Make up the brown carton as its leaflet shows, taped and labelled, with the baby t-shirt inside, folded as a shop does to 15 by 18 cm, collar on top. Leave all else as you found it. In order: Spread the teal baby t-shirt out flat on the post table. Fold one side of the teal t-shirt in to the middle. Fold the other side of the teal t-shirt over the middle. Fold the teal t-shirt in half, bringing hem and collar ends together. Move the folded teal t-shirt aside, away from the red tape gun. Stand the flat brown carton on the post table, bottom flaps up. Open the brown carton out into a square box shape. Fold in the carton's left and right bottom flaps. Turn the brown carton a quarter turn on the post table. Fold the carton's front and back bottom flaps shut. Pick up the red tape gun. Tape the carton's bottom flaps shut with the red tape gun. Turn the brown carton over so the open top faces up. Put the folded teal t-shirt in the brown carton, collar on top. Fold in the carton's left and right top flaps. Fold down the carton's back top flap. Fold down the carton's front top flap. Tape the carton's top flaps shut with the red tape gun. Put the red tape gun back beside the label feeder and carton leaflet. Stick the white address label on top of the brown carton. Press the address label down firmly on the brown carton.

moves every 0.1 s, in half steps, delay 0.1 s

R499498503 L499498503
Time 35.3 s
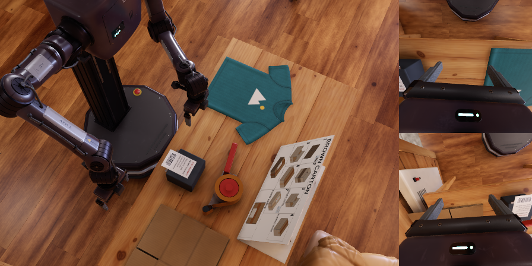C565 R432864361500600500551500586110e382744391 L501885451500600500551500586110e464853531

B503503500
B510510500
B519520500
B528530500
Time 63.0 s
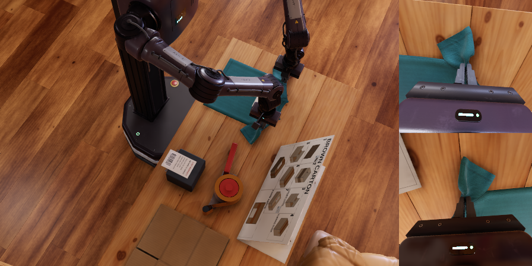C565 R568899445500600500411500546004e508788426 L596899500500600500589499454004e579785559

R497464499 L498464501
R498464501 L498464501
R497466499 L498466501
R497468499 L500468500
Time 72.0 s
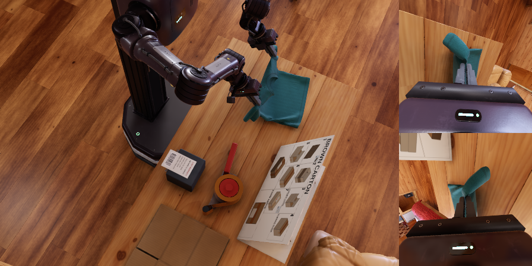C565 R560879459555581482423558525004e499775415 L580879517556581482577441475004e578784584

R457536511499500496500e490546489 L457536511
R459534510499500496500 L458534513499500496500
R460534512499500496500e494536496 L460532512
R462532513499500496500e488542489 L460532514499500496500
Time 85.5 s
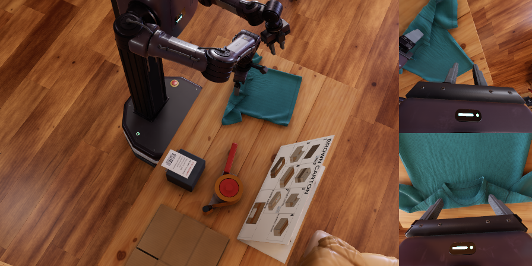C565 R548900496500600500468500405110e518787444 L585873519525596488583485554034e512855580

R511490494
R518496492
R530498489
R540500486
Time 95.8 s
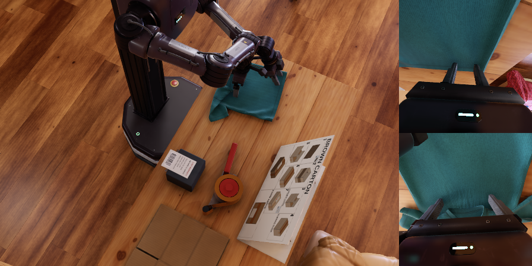C565 R547904496500600500468500405110e517793443 L591903502540591486532500595039e506857572

hold
L497500499
hold
hold
L500500500
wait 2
L501498504501500497495
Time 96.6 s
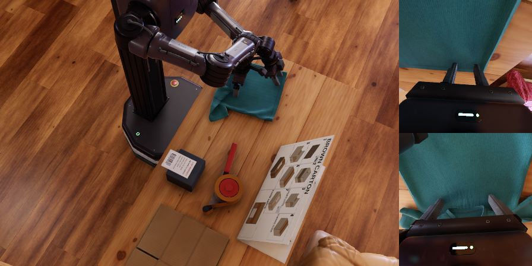C565 R548904496500600500468500405110e517793443 L591904502539591486532500595039e506857572

L503496508501500497490
L506492511502502499500
L509490514503504501490
L510490518503506501495
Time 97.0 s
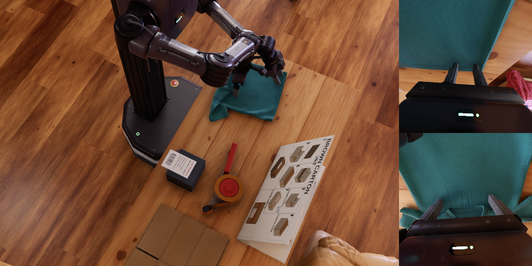C565 R548904496500600500468500405110e517793443 L592903504539591487533499594029e507857572

L510490516505506502490
L506492513505506502500
L507494508505506502500
L503498501504504505500
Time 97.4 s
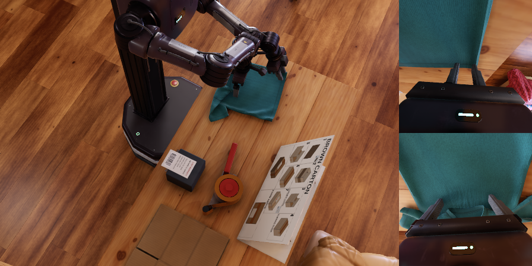C565 R548904496500600500468500405110e517793443 L595901507537592488538497593020e508857572

L503502497505504507500
L502506495505504509500
L504506494503504509500
L502506495503504509500
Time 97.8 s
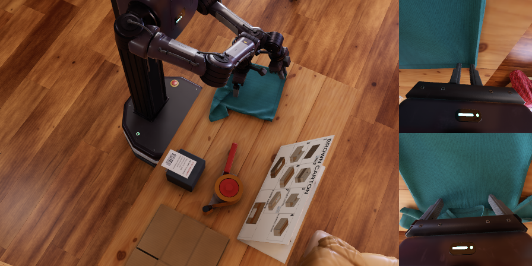C565 R548904496500600500468500405110e517793443 L596902506531594490541496591019e511857568

L502506493505504507500
L501506496504502505500
L501504497
L499500498501500502500
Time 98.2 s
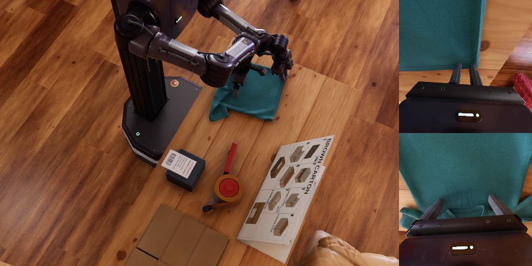C565 R548904496500600500468500405110e517793443 L597904505526596492543496590019e513857566

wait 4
L498500501
L498502501
hold
L498502501
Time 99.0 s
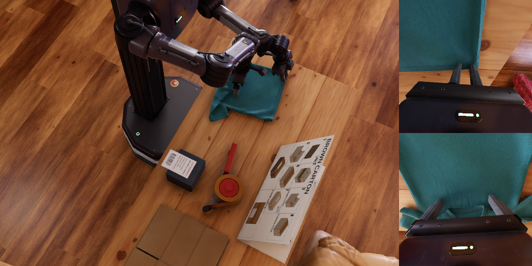C565 R547904496500600500468500405110e517793443 L597904505526596492543496590019e513857565

hold
L500504500
hold
L498502501
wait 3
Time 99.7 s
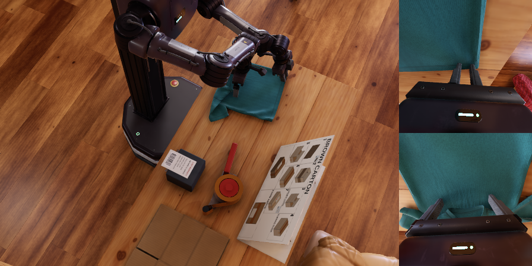C565 R547904496500600500468500405110e517793443 L597904505525596492543496590019e513857565

hold
R496498501
R492498503
R488498502
R486500503 L498504501
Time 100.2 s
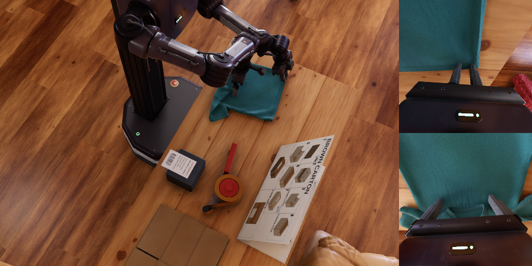C565 R546904497500600500468500405110e517793443 L597904505525596492543496590019e513857565

R484500503
R480500505
R480498505
R481498507
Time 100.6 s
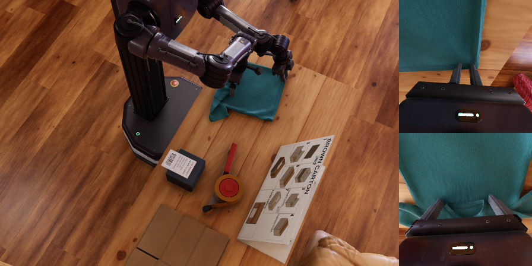C565 R543904498500600500468500405110e516794442 L597904505526596492543496590019e513857565

R479498507 L498502501
R477500506
R477500506
R477500506 L498504501
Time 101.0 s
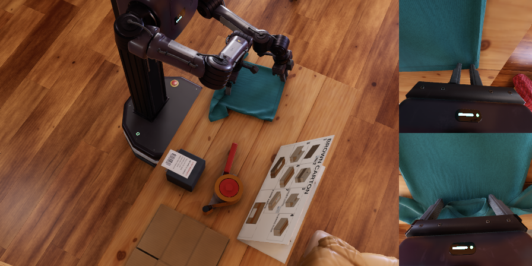C565 R539904499500600500468500405110e516794441 L597904505525596492543496590019e513857565

R477498506
R477498506 L498502501
R479500505
R480500505
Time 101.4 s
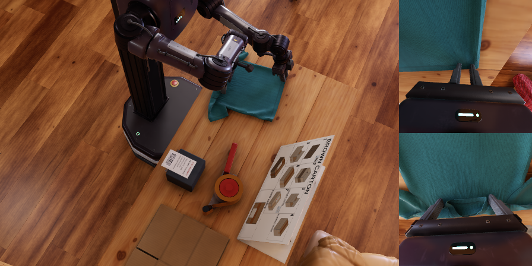C565 R534904501500600500468500405110e516795441 L597904505525596492543496590019e513857565

R480498505 L498504501
R480498505e501498504
R483500506e501498504 L498502501
R487500505e501500502
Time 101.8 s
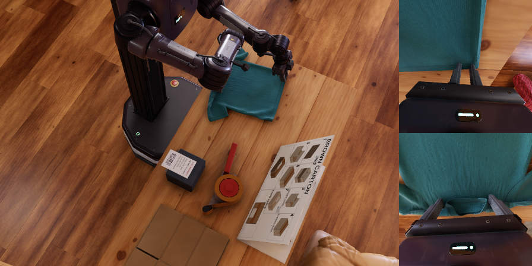C565 R530904502500600500468500405110e516795441 L597904505525596492543496590019e513856565

R489500504
R492498503 L498504501
R494498502
L498502501
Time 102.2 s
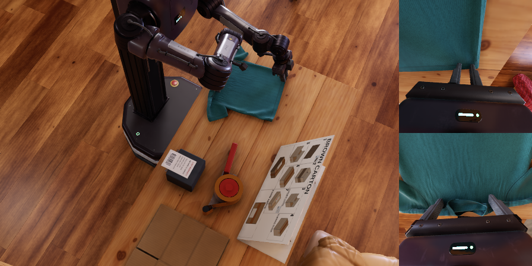C565 R528904502500600500468500405110e516795441 L597904505526596492543496590019e513856565

hold
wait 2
R496500499500500500497
R494500500500500500494
R490498501
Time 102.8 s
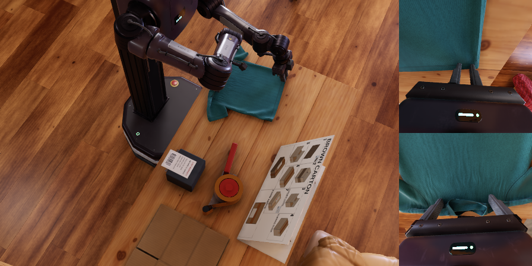C565 R528904502500600500468500405110e516795441 L597904505525596492543496590019e513856565

R489498504500500500490
R485500505
R481500507500500500497
R479498505
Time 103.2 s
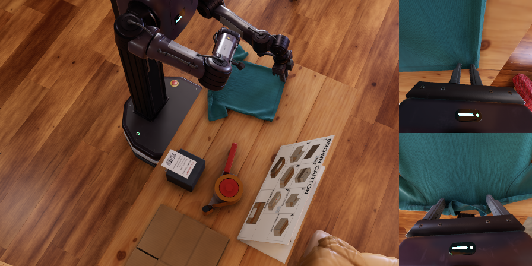C565 R525904503500600500468500405097e516796441 L597904505525596492543496590019e513856565

R479498505500500500497
R477500506
R475500509500500500497
R475500509
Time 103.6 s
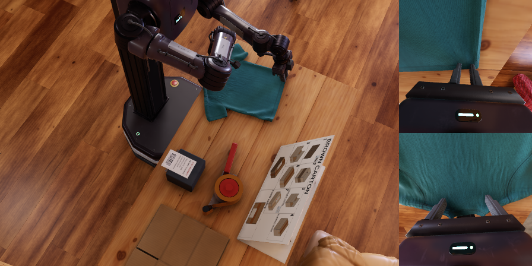C565 R520904505500600500468500405091e516797442 L597904505525596492543496590019e513856565

R477498508
R477498506
R477500506500500500497
R477500508
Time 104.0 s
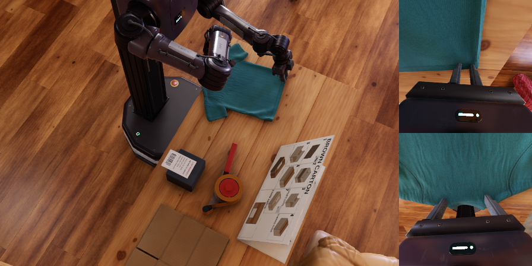C565 R516904506500600500468500405088e516798442 L597904505525596492543496590019e513856565

R479498507500500500497
R483498506
R484498503
R486496503
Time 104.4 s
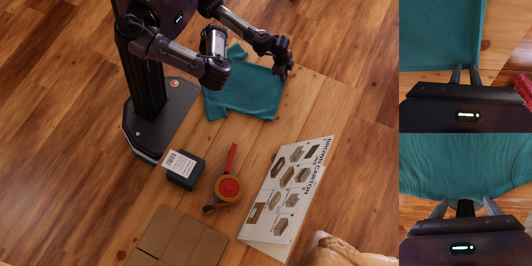C565 R512904508500600500468500405085e516799443 L597904505525596492543496590019e513856565

R489492504
R491486503
R492480503
R492478501
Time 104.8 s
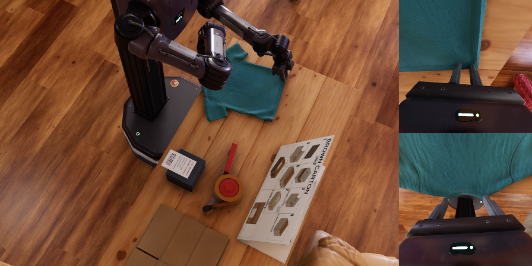C565 R510901508500600500468500405085e516798443 L597904505525596492543496590019e513856565

R494476502500500500494
R503474501
R511472502500500500488
R520468504
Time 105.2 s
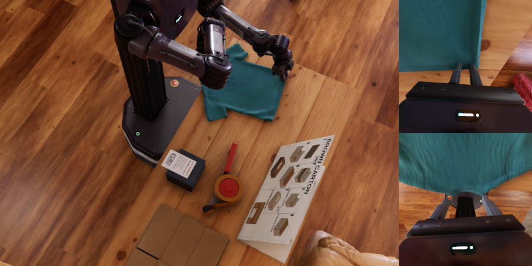C565 R511895509500600500468500405073e516795443 L597904505525596492543496590019e513856565

R529464505500500500495 L498504501
R538460506
R542460506500500500494e506466504 L498502501
R544460506
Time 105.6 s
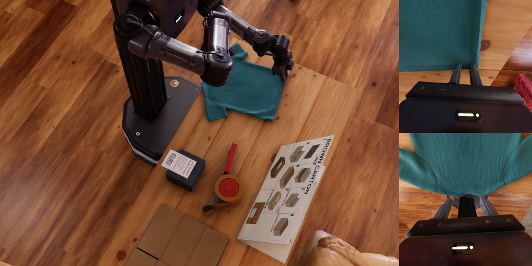C565 R519887510500600500468500405062e517789443 L597904505525596492543496590019e513856565

R542462506500500500494
R540466505
R534472505500500500494
R525480504e505480507
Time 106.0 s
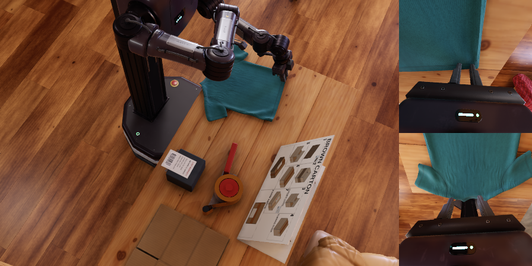C565 R528880511500600500468500405050e518784444 L597904505525596492543496590019e513857565

R515486501e500480506
R506494500e501488502
hold
hold
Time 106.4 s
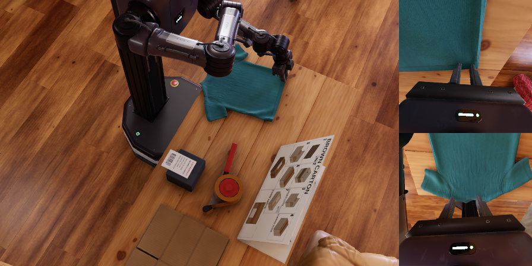C565 R530878512500600500468500405050e518781445 L597904505525596492543496590019e513857565

hold
R496498495500500500497 L498500501501504497500
R495498487500500500495 L498496501501506497503
R493498475 L500488500502510495503
R490500465500500500497 L499480498502514493500
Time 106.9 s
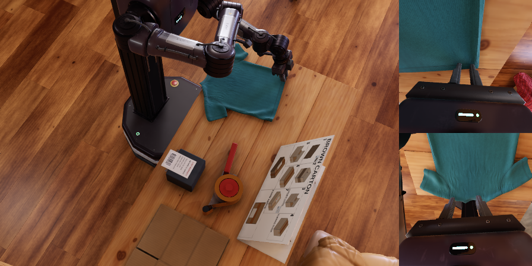C565 R530878510500600500468500405045e518780442 L597904505526596492546495589019e513857566

R489500457 L497474499504518492500
R489498449 L498472501504518492500
R486498441 L500474500504518492500
R484500436499500498495 L499478498502516495500
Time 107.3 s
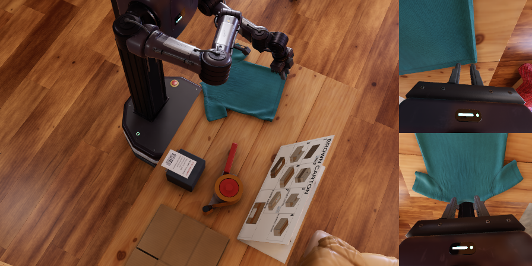C565 R528878500500600500468500405042e513779433 L597899505531595490557490582023e513857570

R485500431 L499484498502512495500
R484500429500502500497 L499488498501508496500
R484500429
R486498431e453486451
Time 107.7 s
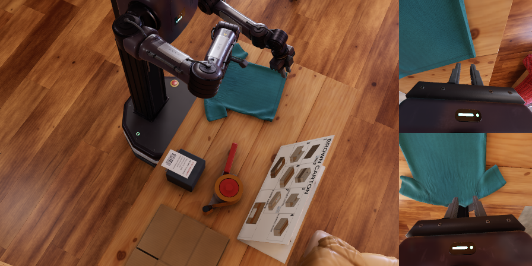C565 R525878484500600500467500405034e503777420 L598896505533594489563487577023e513857571

R485498433e453482455 L498498501
R486500435500500500495
R486500441
R488500447
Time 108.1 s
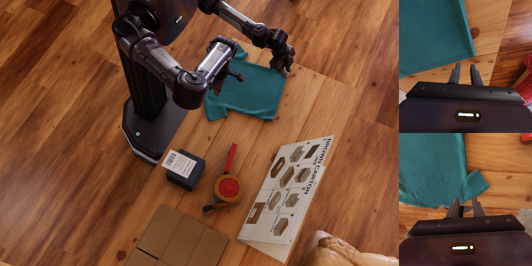C565 R523878470500600500467500405029e492774410 L598896505533594489563487577023e513856571

R491500455
R491498463500502500495
R493498475
R495500485
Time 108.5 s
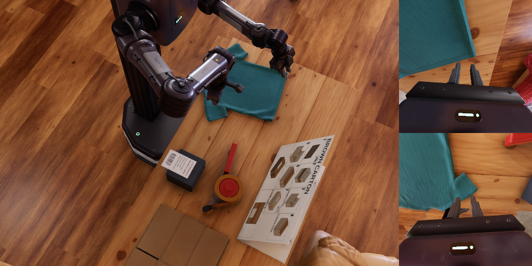C565 R521878460500600501467501406024e485774405 L598896505533594489563487577023e513856571

R498500494
hold
hold
hold
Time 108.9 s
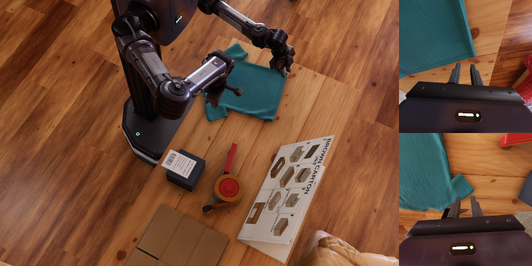C565 R520878459500600501467501406024e484774405 L598896505533594489563487577023e513856571

R498498501
hold
Le508500510
hold
Le512498509
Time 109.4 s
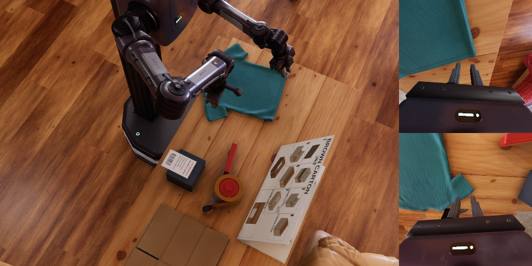C565 R520878459500600501467501406024e484774405 L598896505533594489563487577023e514856573

hold
Le516496503
hold
Le522496501
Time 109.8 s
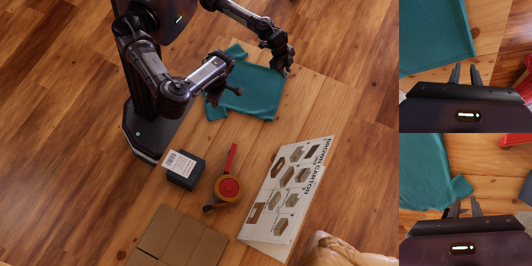C565 R520878459500600501467501406024e484774405 L598896505533594489563487577023e516856574

Le529496498
Le531494498
Le531492498
L498498501e534490499
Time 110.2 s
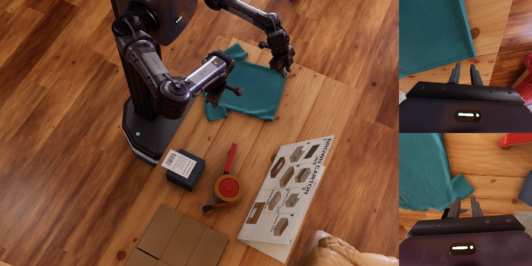C565 R520878459500600501467500406024e484774405 L598896505533594489563487577023e522854575

Le538490499
Le543486502
Le549482506
Le555476511
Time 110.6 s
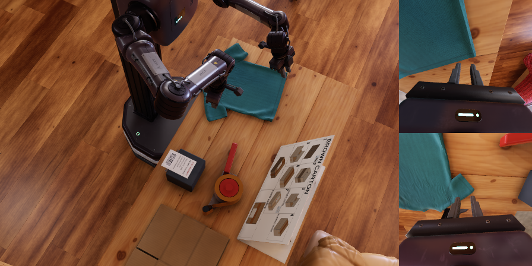C565 R520878459500600501467500406024e484774405 L598896505533594489563487577023e531851577

Le560470515
L498498501e564462520
Le567456521
Le565452522
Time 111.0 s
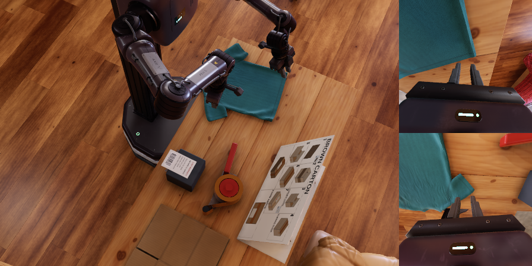C565 R520878459500600500467500406024e484774405 L598895505533594489563487577023e545844582

Le563448518
L499498503e549454513
Le525476504
hold
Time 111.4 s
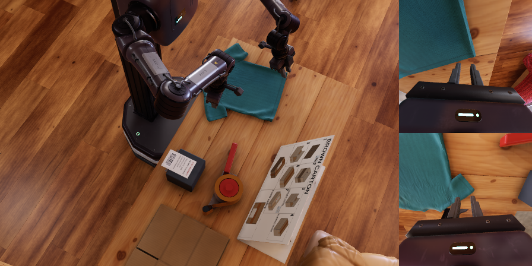C565 R520878459500600500467500406024e484774405 L598896505533594489563487577023e554835586

hold
hold
hold
L496498495500502500500
L490498482501510502500
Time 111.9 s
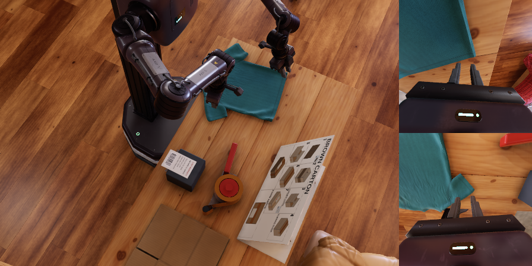C565 R520878459500600500467500406024e484774405 L597896505532594489563487576023e554835586

L479498465499522504500e512496479
L468498444499534504500e517490471
L457496426499546504500e522488460
L444492412498560507500e527484450
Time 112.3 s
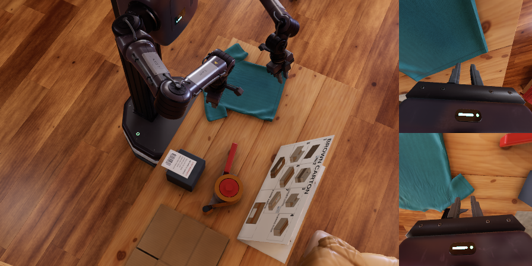C565 R520878459500600500467500406024e484774405 L591895493526595481580490558023e558834580

L435490406499570504500e531478443
L428486402499578503500e532470434
L423484406500586500500e533462429
L422482417501594497500e533452425
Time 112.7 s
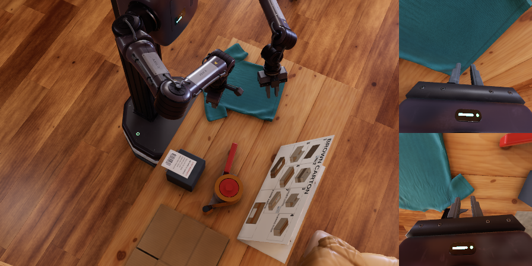C565 R520878459500600500467500406024e484774405 L578894474511595472599492512023e563830570

L427482430502598495500e532442423
L436484444503598490500e529434424
L450486460504598488500e523428426
L468486475506594487500e517422428
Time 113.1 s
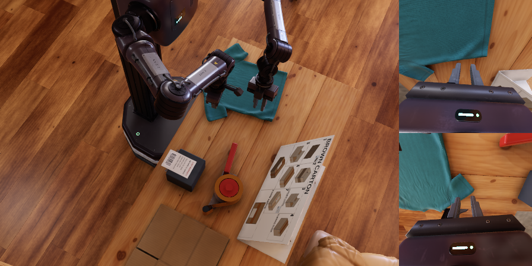C565 R520878459500600501467500406024e484774405 L562890458494596474575487435023e571813550

L488484489507590485500e510422433
L506484500509584484500e504420439
L522482507512576485500e497420444
L534476513512570485500e494424451
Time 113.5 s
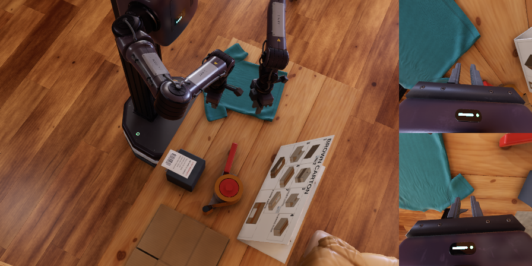C565 R520878459500600501467501406024e484774405 L562888457491598484526487404023e572800540

L543472515510560486500e491430463
L546472516511550488500e487438464
L545472514509542490500e486452471
L538474512508532493500e488462477
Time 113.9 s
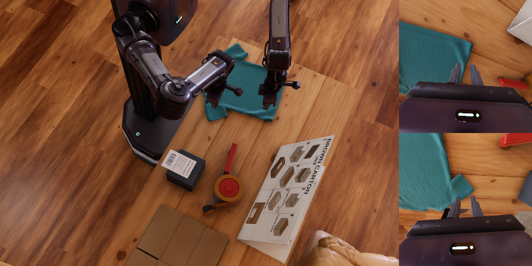C565 R520878459500600501467501406024e484774405 L573881460497600497478496403023e570782530

L529478511506522494500e490470482
L518484509504512494500
L506492504501506497500
hold
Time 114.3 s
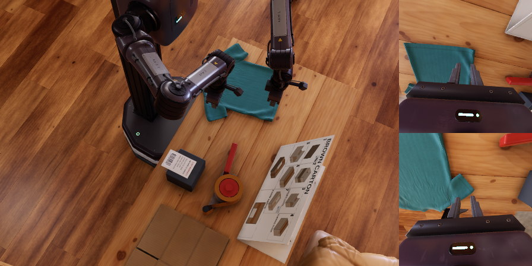C565 R520878459500600501467501406024e484773405 L578878461500600500467500406023e569777528

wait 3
L498500505
hold
L499498504
hold
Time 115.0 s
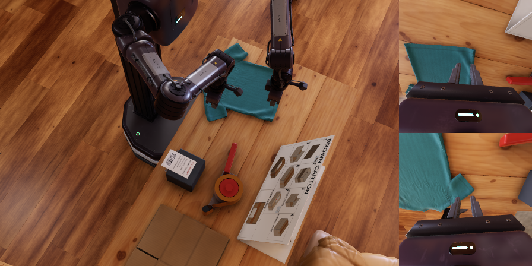C565 R520878459500600501467501406024e484773405 L578878461500600500467500406023e569777529

hold
R499504503 L498504501
R499508503 L498508501
R498516501 L497516499
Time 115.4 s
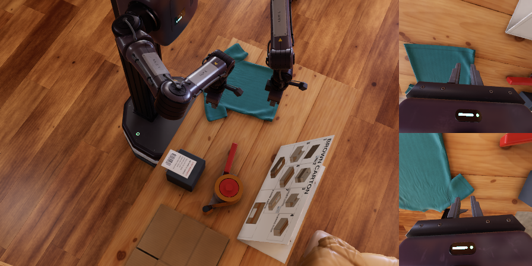C565 R520879459500600501467501406024e484774405 L578879461500600500467500406023e569777529

R500524500 L497522497
R500530500 L497530497
R499534498 L496536495
R497538499 L495540493
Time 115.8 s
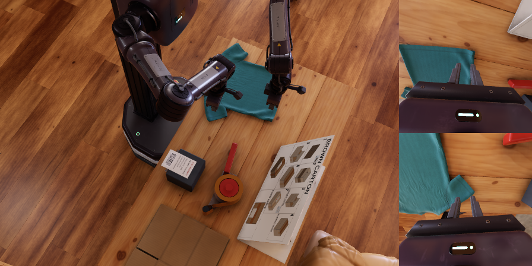C565 R520886458500600501467501406024e486778405 L577886460500600500467500406023e568782526

R498542501 L495540493
R500542500 L495540493
R499540498e513518506 L496540495
R500538500e513518508 L496540495e480530479
